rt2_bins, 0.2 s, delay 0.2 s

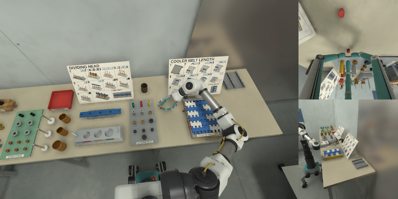R 545 -151 40, -1 59 -81, -87 39 30, 22, tips 0 -17 200, 15 9 199, -15 9 200. Base. Head -6 60. Camera 67 -16 997, 49 -5 -87, -10 -99 0

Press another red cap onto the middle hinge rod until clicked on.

0 128 128 122 131 128 128 223 128 128 128 128 128 128 128 128 128 128 128 128 128 128
